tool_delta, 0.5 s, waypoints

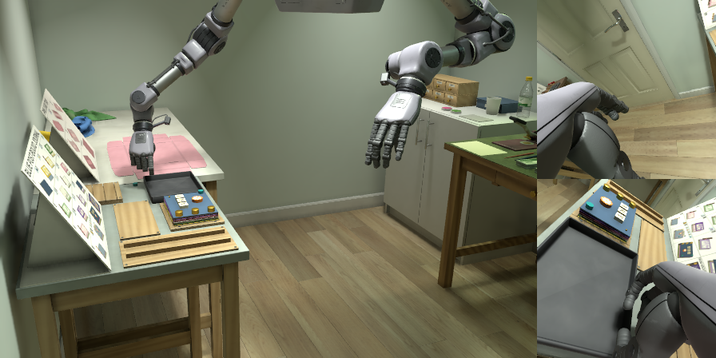R -392 555 1625, 2 100 10, 11 9 -99, 13, tips 15 27 108, 23 66 109, 5 44 74, -11 40 66, -27 37 60. L 259 329 1088, 0 100 0, 64 0 77, 96, tips 15 12 123, 26 -105 124, 5 -106 125, -16 -106 122, -40 -102 103. Base. Camera 595, 0 33 94, 100 0 0

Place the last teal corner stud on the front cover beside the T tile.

R431489519499499554499t500500500i500499500m500500500r500501500l500500500 L500500500 B500500500
